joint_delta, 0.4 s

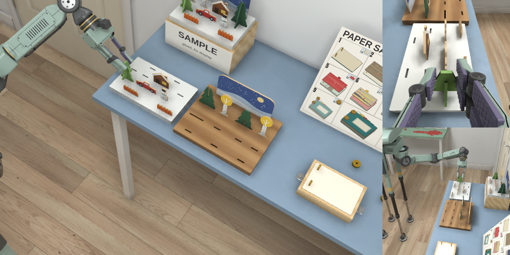R joints -49 71 61 88 65 89 55, 763 -82 80, -7 -80 -59, -100 8 1, 28. Torso joints 576. Base. Camera -33 -696 1201, 51 23 -83, 48 -88 5

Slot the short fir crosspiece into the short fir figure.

R495484511504512495512494 B500500500
